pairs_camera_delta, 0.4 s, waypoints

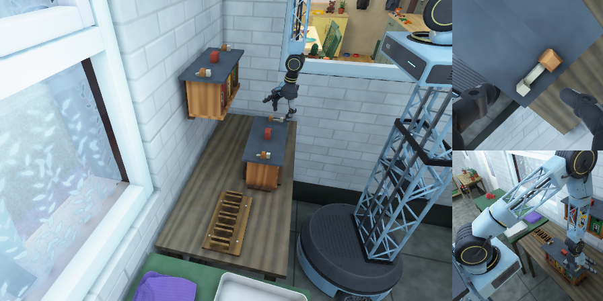R 295 -202 1385, -9 76 64, -46 -60 65, 83, tips 0 -54 176, 30 122 160, 0 53 178, -30 119 162. Base. Camera 923, 0 -79 -61

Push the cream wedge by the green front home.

position x=-12 y=-3 z=+1 rotation rx=+0.3 ry=-16.8 rz=-15.9 grip=+4 thumb thumb_x=+0 thumb_y=-2 thumb_z=+0 index index_x=+0 index_y=+4 index_z=-4 middle middle_x=+0 middle_y=+1 middle_z=+0 ring ring_x=+0 ring_y=+2 ring_z=-2 | base forward=+0 left=+0 turn_left=+0.0
